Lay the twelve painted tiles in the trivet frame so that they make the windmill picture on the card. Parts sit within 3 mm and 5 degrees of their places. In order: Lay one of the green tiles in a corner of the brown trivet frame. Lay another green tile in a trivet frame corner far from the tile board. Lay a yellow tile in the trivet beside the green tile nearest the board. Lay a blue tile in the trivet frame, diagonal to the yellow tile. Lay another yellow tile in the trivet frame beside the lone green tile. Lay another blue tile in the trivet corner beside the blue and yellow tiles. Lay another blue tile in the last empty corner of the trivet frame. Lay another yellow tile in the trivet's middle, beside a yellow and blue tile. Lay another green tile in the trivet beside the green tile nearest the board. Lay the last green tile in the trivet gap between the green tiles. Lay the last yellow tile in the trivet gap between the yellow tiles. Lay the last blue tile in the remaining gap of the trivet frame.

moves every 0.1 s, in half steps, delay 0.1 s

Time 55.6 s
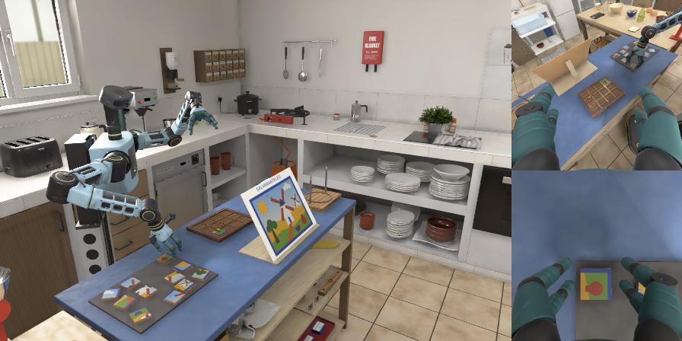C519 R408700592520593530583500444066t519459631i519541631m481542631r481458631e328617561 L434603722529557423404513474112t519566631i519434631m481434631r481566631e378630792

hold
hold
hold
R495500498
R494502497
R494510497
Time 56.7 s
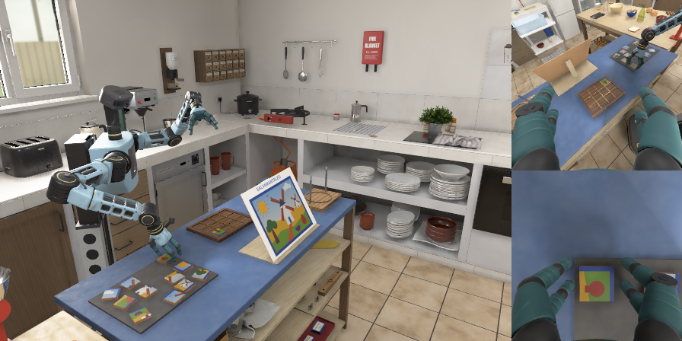C519 R408704591520593530583500444066t519459631i519541631m481542631r481458631e330617561 L434603722529557423404513474112t519566631i519434631m481434631r481566631e378630792

hold
hold
hold
Rm500499501
hold
hold
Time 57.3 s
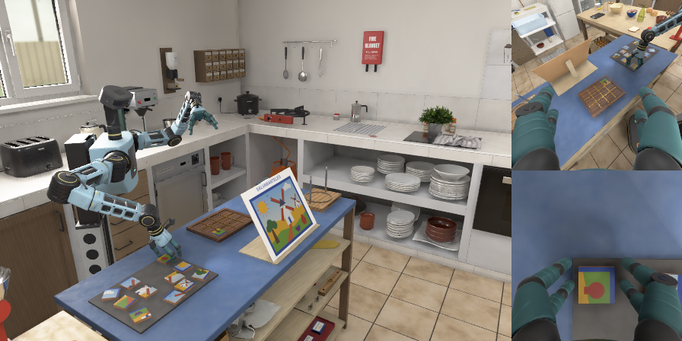C519 R408705591521593529583499444066t519459631i519541631m481542631r481458631e330617561 L434603722529557423404513474112t519566631i519434631m481434631r481566631e378630792

Rt500512500i500488500m500487500r500512500
R499502503m500488500
Rt500512500i500488500m500488500r500512500
R498502504t500512500i500488500m500488500r500500499
Rt500505500i500493500m500488500r500500499
Rt500505500i500494500m500488500
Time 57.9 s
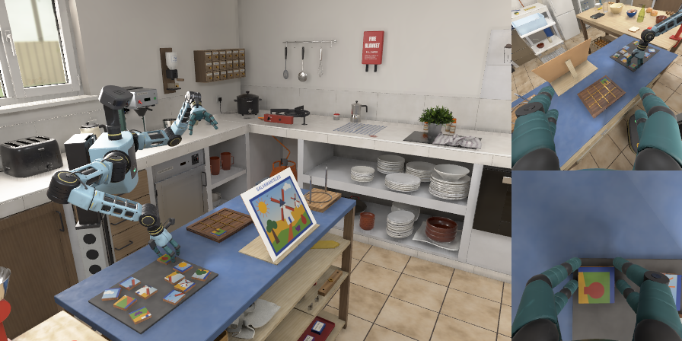C519 R408705591521594529583499444035t519475631i519527631m481535631r481464631e330617561 L434603722529557423404514474112t519566631i519434631m481434631r481566631e378630792

R498498504t500503500i500496500m500488500
R497492502m500488500
R497484502t500502499i500495499m500496499r500506500
R497478502t500505498i500491497m500493497r500513499
R497474502t500507497i500488495m500490496r500517498
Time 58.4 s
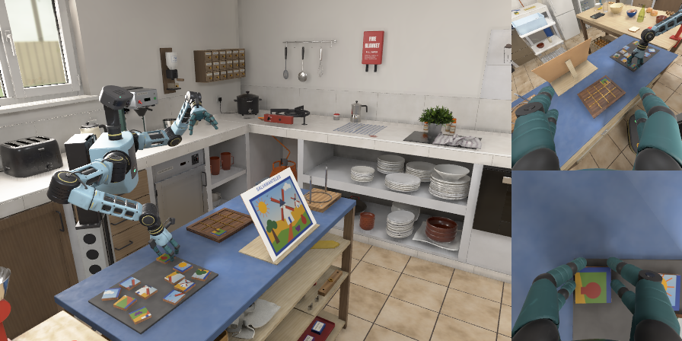C519 R408703592520593529583500444025t519479631i519520631m481529632r481461631e329617561 L434603722529557423404513474112t519566631i519434631m481434631r481566631e378630792

R498478501i500490496m500488497
R498484501t500503499i500495498
hold
hold
hold
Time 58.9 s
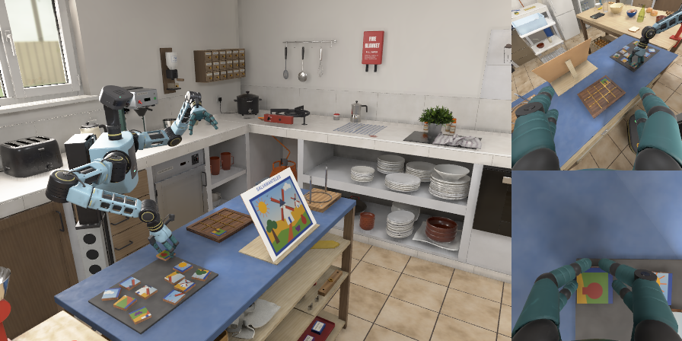C519 R408700592520593529583500444008t519486628i519510627m481530631r481464631e328617562 L434603722529557423404513474112t519566631i519434631m481434631r481566631e378630792

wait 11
R506486510502502499500
R518474524e511510496
R541466548503502498500
R563464570506502499500
R580468588508502498500
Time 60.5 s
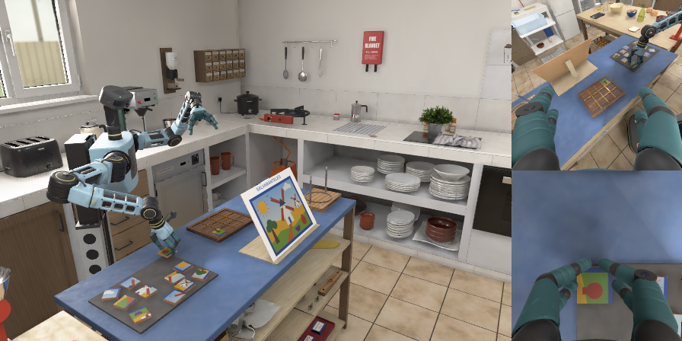C519 R411696596521593530582500443008t519486628i519510627m481530631r481464631e333618560 L434603722529557423404514474112t519566631i519434631m481434631r481566631e378630792

R591472600508502498500
R594478605509502495500
R596482609509502495500
R597486610509502495500
R597488610509502495500
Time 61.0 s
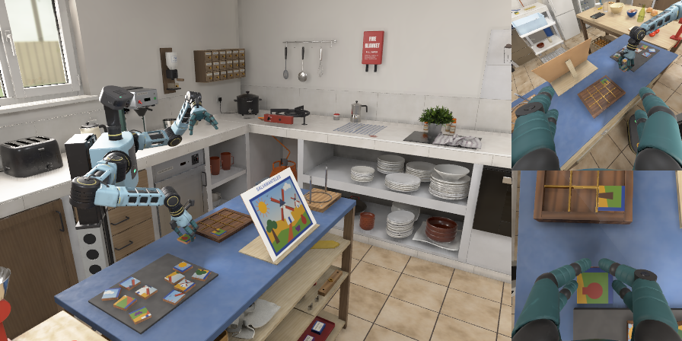C519 R430692615522591535581502442008t519486628i519510627m481530631r481464631e357623558 L434603722529558424404514474112t519566631i519434631m481434631r481566631e378630792

R597490610509504495500
R597492610509504495500
R597494610510504494500e624516549
R597496610510504494500
R597496610509502495500
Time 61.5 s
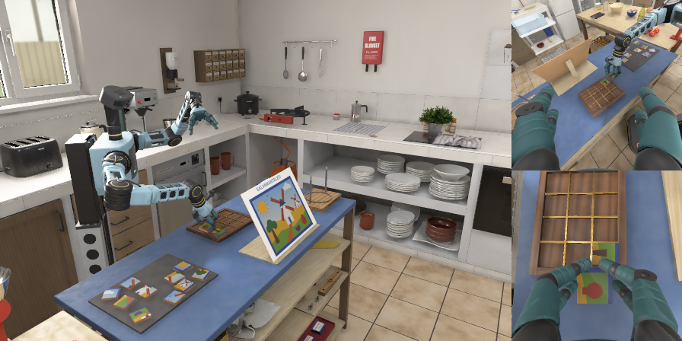C519 R450691637525588540580505440008t519486628i519510627m481530631r481464631e383627566 L434603722529558424404514474112t519566631i519434631m481434631r481566631e378630792

R596500609509502495500
R598502608508502493500
R598506608508504493500
R595510607508504493500
R591514603508504493500
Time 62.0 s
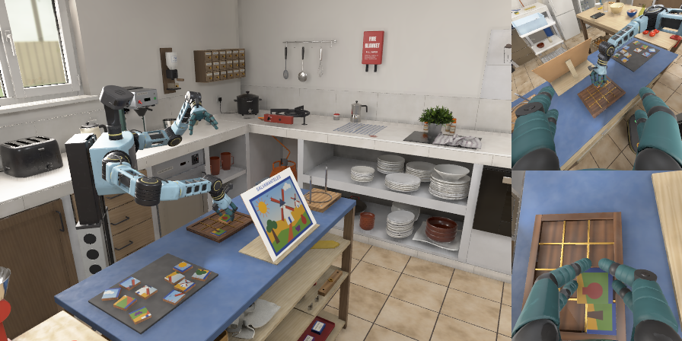C519 R470691659527585544579506440008t519486628i519510627m481530631r481464631e403631583 L434603722529558424404514474112t519566631i519434631m481434631r481566631e378630792

R576516586508504493500
R561516567
R541516544504502495500
R525514527
R514512513
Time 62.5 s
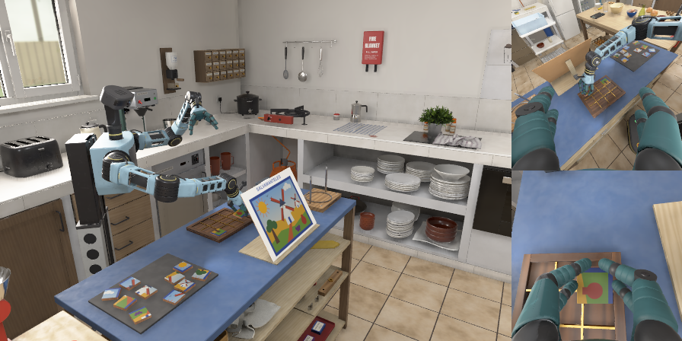C519 R483694673529583547579507439008t519486628i519510627m481530631r481464631e411634596 L434603723529557423404513474112t519566631i519434631m481434631r481566631e378630792

R506508506
hold
hold
R497500499
hold
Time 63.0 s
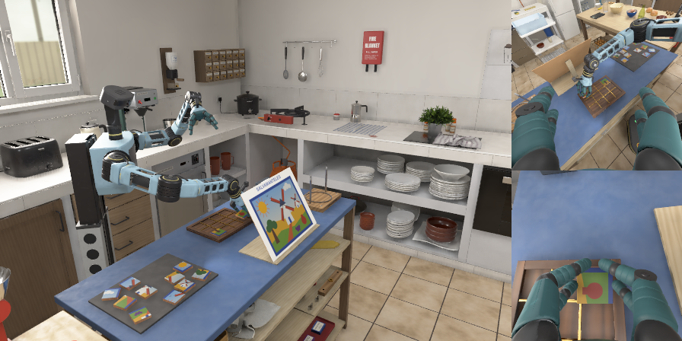C519 R485696675530583548579507438008t519486628i519510627m481530631r481464631e412635598 L434603722529557423404513474112t519566631i519434631m481434631r481566631e377630792

hold
hold
hold
R496498498
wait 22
R499508498e504498507
R499516498503500501500
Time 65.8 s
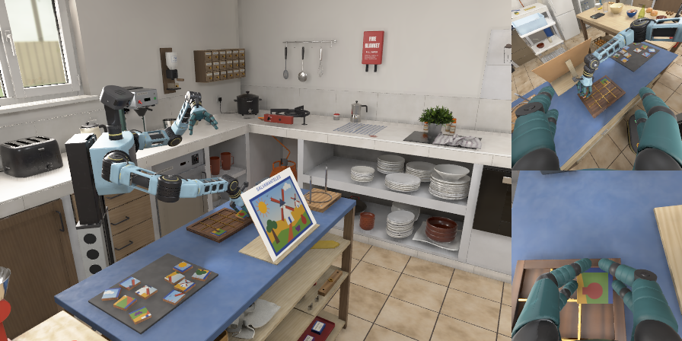C519 R485697675530583548579507438008t519486628i519510627m481530631r481464631e412635598 L434603722529557423404513474112t519566631i519434631m481434631r481566631e378630792

R500518500
R497516499
R497508499
R497504495
R498500492
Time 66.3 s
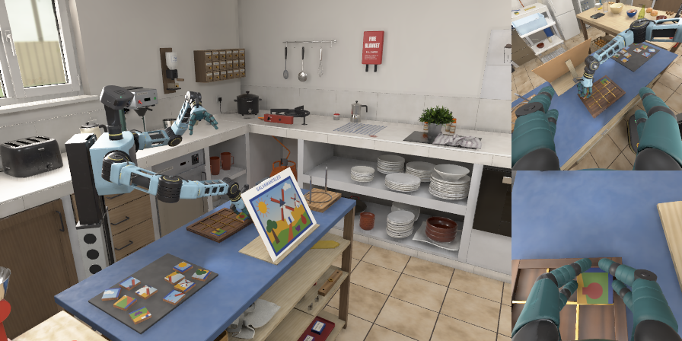C519 R485700675530582549578508439008t519486628i519510627m481530631r481464631e412636599 L434603722529557423404513474112t519566631i519434631m481434631r481566631e378630792

R498498492499498498500
R498500497498498497500
R496502500496500493500
hold
hold
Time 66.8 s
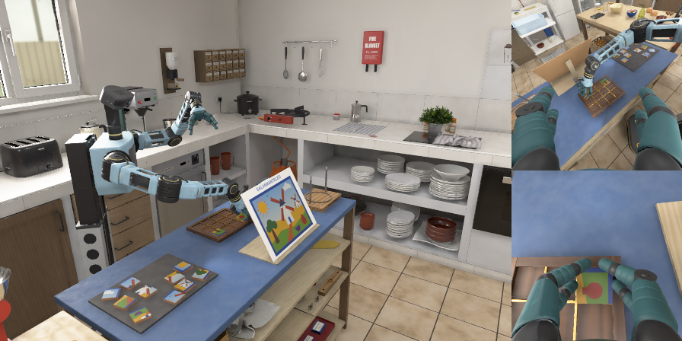C519 R485700674531582548579505439008t519486628i519510627m481530631r481464631e412636598 L434603723529557423404513474112t519566631i519434631m481434631r481566631e378630792

R496498498499500498500
hold
hold
hold
hold
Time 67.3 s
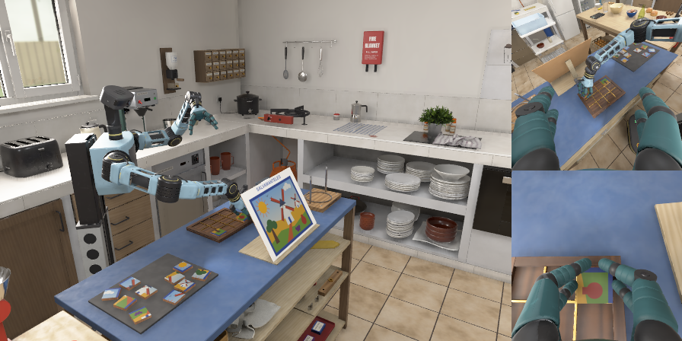C519 R485700674533582547579504439008t519486628i519510627m481530631r481464631e412636598 L434603723529557423404513474112t519566631i519434631m481434631r481566631e378630792

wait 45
R499500498t500497501i500503501m500490498r500512499
R499502498t500488503i500514504m500498500r500505500
Rt500477503i500526504m500508500r500498500
R497498499t500476502i500528503m500511500r500495500
R496494498t500484500m500512500r500495500
R497488499m500511500
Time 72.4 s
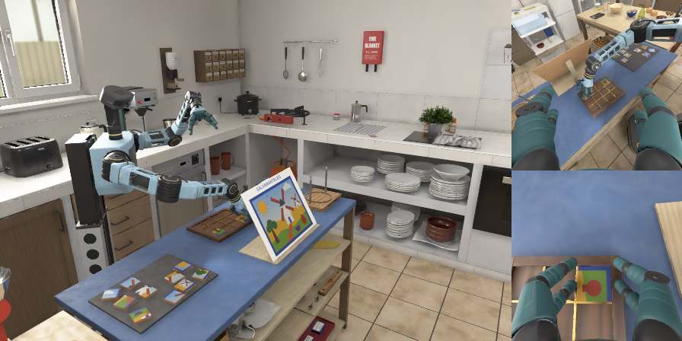C519 R485700674533582547579504439060t519461632i519537631m481539631r481460631e412636598 L434603722529557423404513474112t519566631i519434631m481434631r481566631e378630792

R498482497m500504500r500498500
R496474493500502500500
R492466482498506501500m500498500
R486460464498512501500
R476456433498520501500
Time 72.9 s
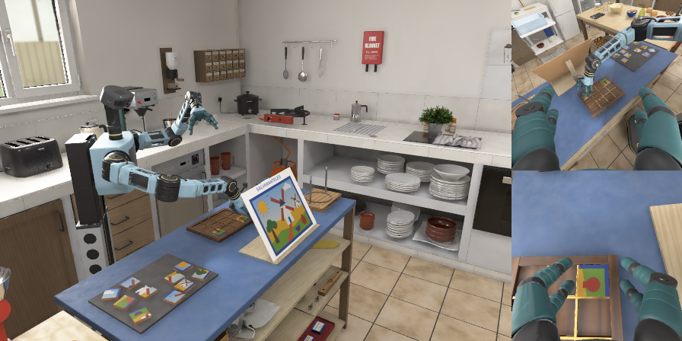C519 R484696672533582546578504437066t519459631i519541631m481542631r481458631e411634596 L434603722529557423404513474112t519566631i519434631m481434631r481566631e378630792

R467458406497530502500
R461464382497536502500
R456474371496540505500
R456482366498542504500
R456488366496544505500
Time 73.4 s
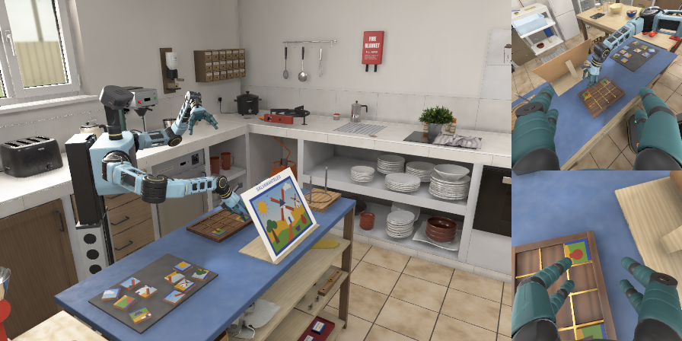C519 R477689649542584535560503420066t519459631i519541631m481542631r481458631e399628578 L434603722529557423404513474112t519566631i519434631m481434631r481566631e378630792

R456494366496544505500
R455496364496544505500
R455500364496544505500
R455502364496544505500
R455506364496544505500
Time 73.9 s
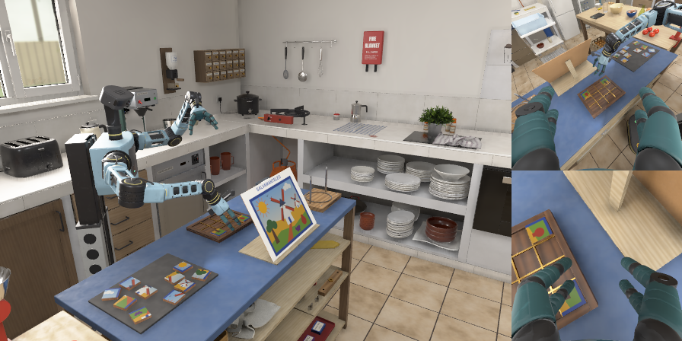C519 R469688622549585520534502406066t519459631i519541631m481542631r481458631e383626566 L434603722529557423404513474112t519566631i519434631m481434631r481566631e378630792

R455508364498544504500
R455510364498542505500
R455512364498542505500
R453514365497542506500
R453514365497544506500
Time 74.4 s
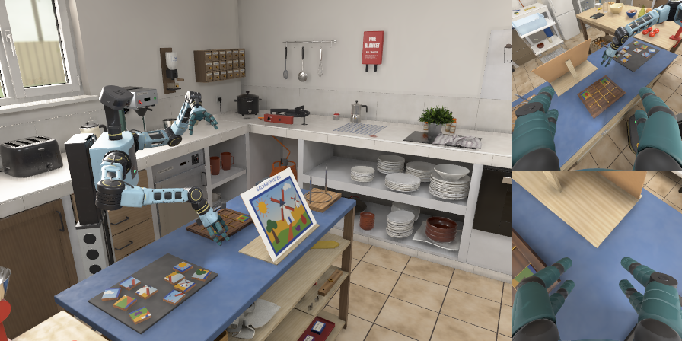C519 R461690595549587505505502400066t519459631i519541631m481542631r481458631e367624560 L434603722529557423404513474112t519566631i519434631m481434631r481566631e378630792

R454518367497544506500
R455520369498542504500e447498491 Le501500497
R456524371498540504500
R459528379498538504500
R463528399500532504500
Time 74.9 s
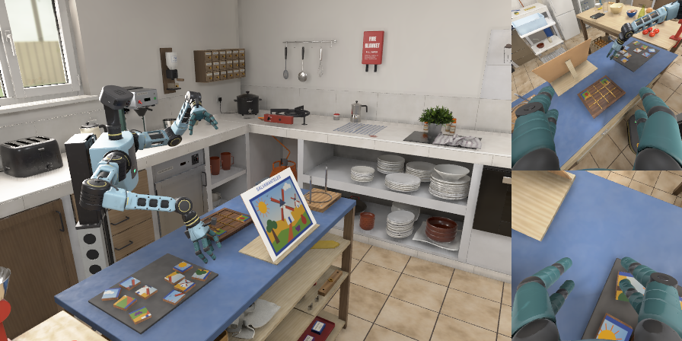C519 R452695569546588490477501403066t519459631i519541631m481542631r481458631e356623558 L434603722529557423404514474112t519566631i519434631m481434631r481566631e378630792

R471526425499526503500
R481520451
R488518470498510501500
R491514484498506501500
hold
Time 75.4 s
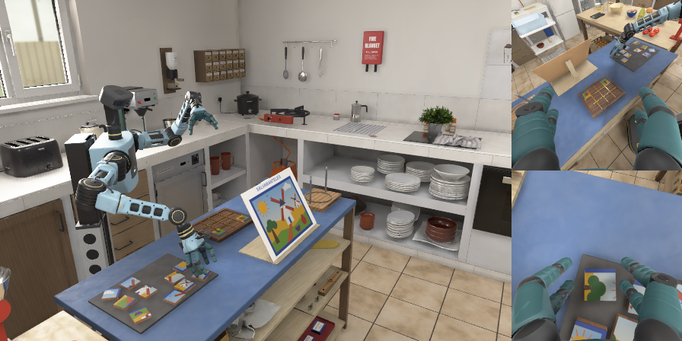C519 R449700558543589485465500406066t519459631i519541631m481542631r481458631e354623558 L434603722529557423404513474112t519566631i519434631m481434631r481566631e378630792

R497504499
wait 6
R499498503
hold
hold
hold
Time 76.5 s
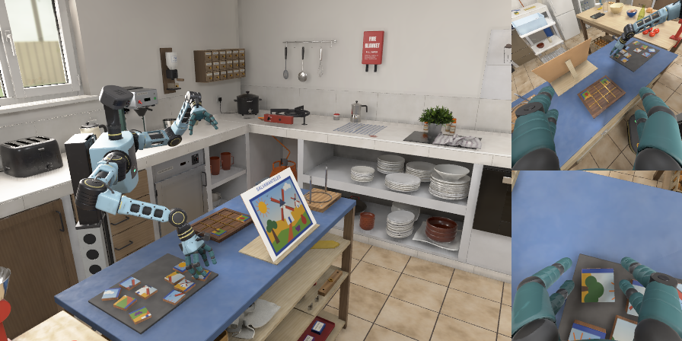C519 R449700557543589484465500406066t519459631i519541631m481542631r481458631e354623558 L434603722529558423404513474112t519566631i519434631m481434631r481566631e378630792

R495500503
R492502502500498500500
R492508502
R494514501
R497518502
R497518502
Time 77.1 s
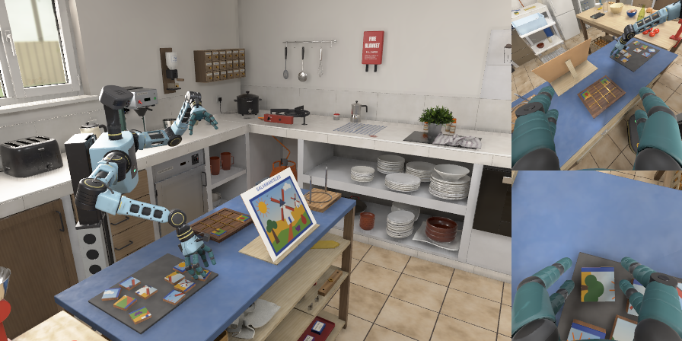C519 R448702557543589484466500406066t519459631i519541631m481542631r481458631e354623558 L434603722529557423404514474112t519566631i519434631m481434631r481566631e378630792

R497512502
R497508502
hold
hold
hold
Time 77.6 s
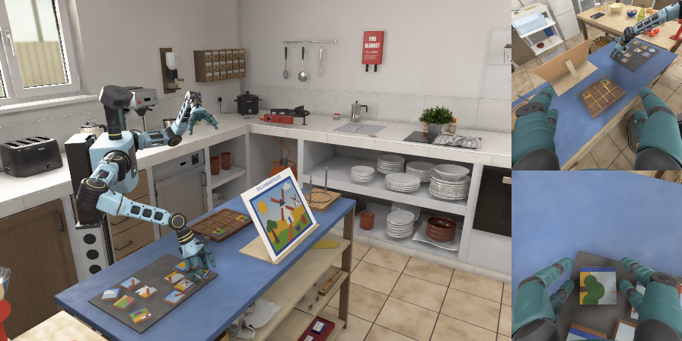C519 R448704558543589484466500406066t519459631i519541631m481542631r481458631e355623558 L434603722529557423404514474112t519566631i519434631m481434631r481566631e378630792

hold
R500500500t500512500i500488500m500488500r500512500
hold
Rt500512500i500488500m500488500r500512500
Rt500512500i500488500m500488500r500512500
Rt500501500i500498500m500497500r500503500
